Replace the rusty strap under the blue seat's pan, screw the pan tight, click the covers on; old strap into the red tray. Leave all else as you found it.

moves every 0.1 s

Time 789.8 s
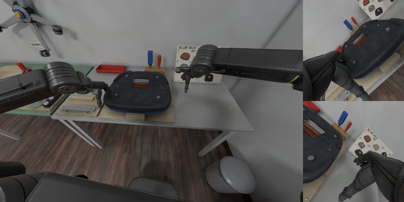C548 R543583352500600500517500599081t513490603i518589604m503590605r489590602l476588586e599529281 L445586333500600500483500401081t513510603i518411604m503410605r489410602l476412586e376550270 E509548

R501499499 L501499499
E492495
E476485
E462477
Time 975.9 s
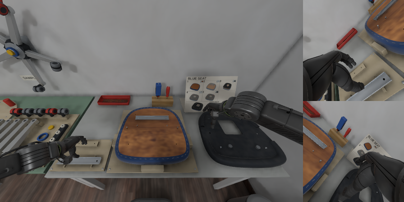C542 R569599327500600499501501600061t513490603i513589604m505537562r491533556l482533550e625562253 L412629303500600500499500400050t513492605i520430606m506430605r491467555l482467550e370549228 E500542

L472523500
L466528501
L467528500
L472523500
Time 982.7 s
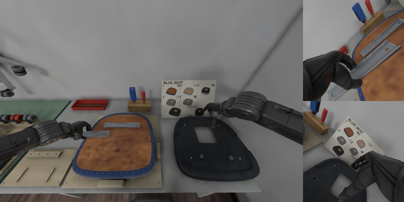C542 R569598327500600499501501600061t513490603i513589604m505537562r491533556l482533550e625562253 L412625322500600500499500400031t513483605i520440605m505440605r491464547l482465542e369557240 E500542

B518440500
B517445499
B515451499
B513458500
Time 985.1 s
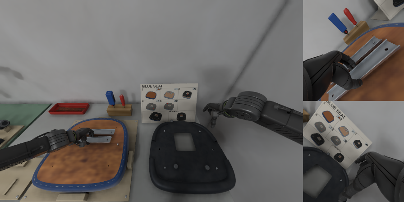C542 R569598327500600499501501600061t513490603i513589604m505537562r491533556l482533550e625562253 L410640322500600500498500400031t513484605i519440605m505440605r491464547l482465542e370562243 E500542

L500504498
L501501497
hold
L500501496
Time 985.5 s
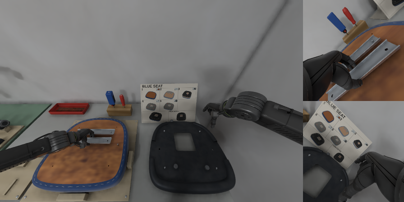C542 R569598327500600500501501600061t513490603i513589604m505537562r491533556l482533550e625562253 L410641321500600500498500400031t513484605i519440605m505440605r491464547l482465542e370563243 E500542

L500500496
L500499496t501481495i499510498m501508498
L500499496
L500500496
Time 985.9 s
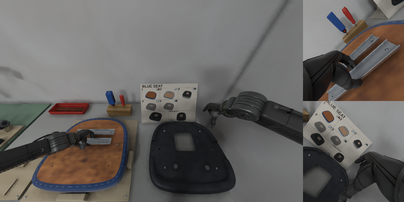C542 R569598327500600499501501600061t513490603i513589604m505537562r491533556l482533550e625562253 L410641320500600500498500400031t513483604i519439605m506439605r491464547l482465542e370562243 E500542

L500501496
hold
L500501498t500483496i499513497m499510497
L500501499
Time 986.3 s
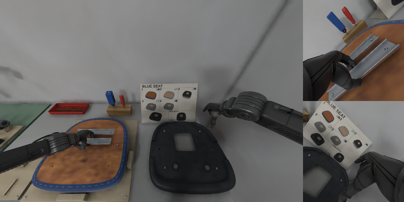C542 R569598327500600499501501600061t513490603i513589604m505537562r491533556l482533550e625562253 L410642320500600500498500400031t513482604i519439606m506439606r491464547l482465542e370562243 E500542

L500501501
L500501501
L500500502
L500500502
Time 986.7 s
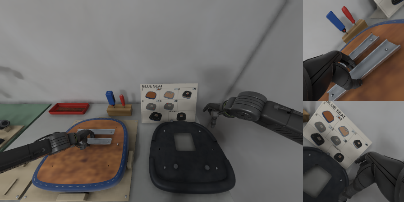C542 R569598327500600500501500600061t513490603i513589604m505537562r491533556l482533550e625562253 L410642321500600500498500400031t513483605i519440606m505440605r491464547l482465542e370563244 E500542

L500501500
L500502498i499510497
hold
hold
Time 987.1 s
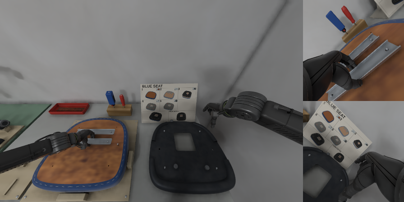C542 R569598327500600499501501600061t513490603i513589604m505537562r491533556l482533550e625562253 L410643321500600500498500400031t513484605i519440605m505440605r491464547l482465542e370564244 E500542

hold
R495506504501493499500t500505501i500495501 L500501498t500490498i500505499m500504499
R491513510502487498500t500511501i500489501 Lt500501500i500500501m500501500
R487519514503481498500t500512501i500489501 Li500499500m500499500
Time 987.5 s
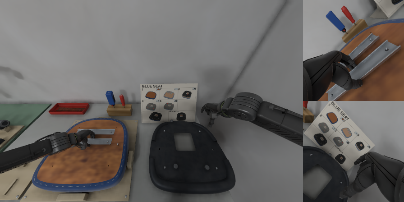C542 R567601330501600501492499600050t513497605i513581605m505537562r491533556l482533550e625563254 L410643321500600500498500400033t513485605i520439606m505439605r491464547l482465542e370564244 E500542

R485521516503479497500t500513500i500488500 Lt500502500i500499500m500499500
R485521517503478497500t500512500i500487500 Lt500502500i500497500m500498500
R485522517503478497500t500512500i500487500 L500499499t500503500i500497500m500497500
R485522517504478498500t500505500i500496500 L500489498t500508500i500490500m500489500r500501503l500501503
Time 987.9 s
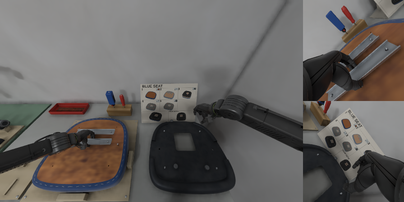C542 R562609336504600504466498594028t513511605i513566605m505537562r491533556l482533550e623568259 L410643321500600500498500400038t513487605i520437605m505437605r491464547l482465542e370564244 E500542

R485522517504478498500t501511499i501490499m500500498r500501498l501500499 L500477499t500508500i500489500m500488500l500501502
R485521516504477498500t500502500i500497500m500499500r500501500l501500500 L502466499500500499500t500504500i500493500m500493500r500502506l501502505
R485521516504477497500t500502500m500500501 L506461499500500497500i500499500m500499500r500500504l500501502
R485522516504478497500t500505500i500494500m500500501r501500500 L519461500500500492500t500499500m500502500r500500502l501502503
